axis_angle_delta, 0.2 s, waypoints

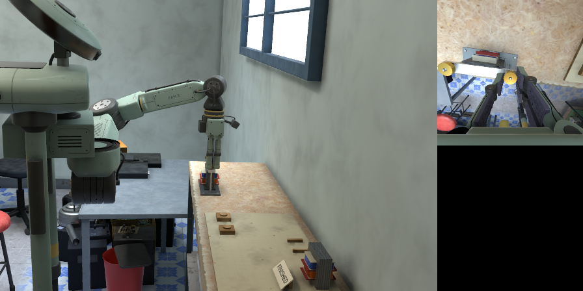R 602 233 111, 0 0 -100, -4 -100 0, 24. Base. Camera 201 -1258 531, 27 94 -23, 96 -26 5

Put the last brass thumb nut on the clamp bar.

position: 0.0 0.0 0.0; rotation: 0.00 0.00 1.00 3.0; gripper: 3.5
base: 0.0 0.0 0.0
